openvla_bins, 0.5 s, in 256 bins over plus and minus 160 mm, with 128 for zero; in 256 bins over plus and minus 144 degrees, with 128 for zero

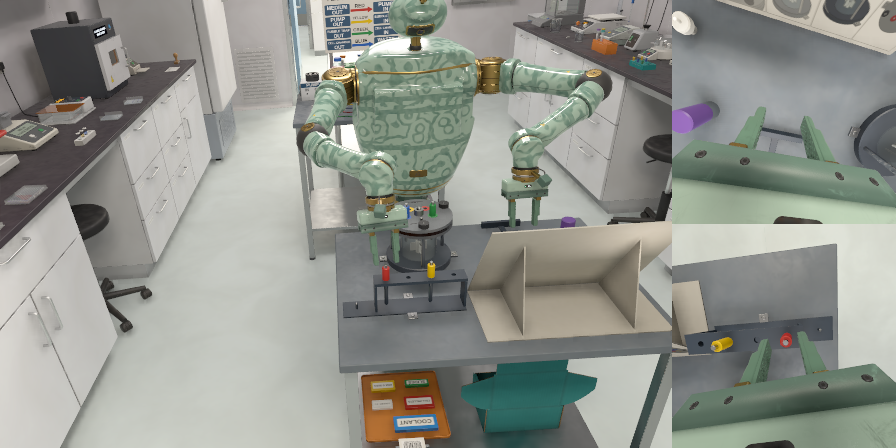R 119 82 1210, 11 97 21, -99 13 -10, 38. L 515 -6 1395, 8 95 30, -100 8 0, 50. Base. Camera 821, -7 -87 -49

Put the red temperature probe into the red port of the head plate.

130 152 141 128 128 128 88 128 128 128 128 128 128 116 128 128 128
